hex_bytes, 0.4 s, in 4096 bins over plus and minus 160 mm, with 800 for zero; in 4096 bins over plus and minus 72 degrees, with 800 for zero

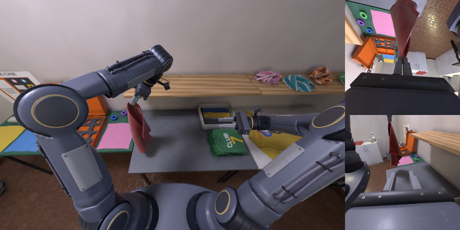R 256 480 373, -95 26 19, 19 0 98, 36. L -177 344 390, -61 79 -9, 14 -1 -99, 3. Base. Head 0 48. Camera 844, 0 74 67, 100 0 0

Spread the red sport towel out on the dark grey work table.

800800800800800800AC47F87FC80E800800800FFF800800800800800
